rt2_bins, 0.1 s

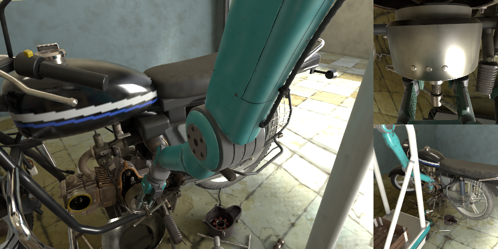R 820 -45 378, 31 32 -89, -21 -89 -40, 29. Camera 257 211 1039, 65 -57 -49, -68 -73 -5

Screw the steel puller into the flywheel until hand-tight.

0 128 128 128 140 124 127 253
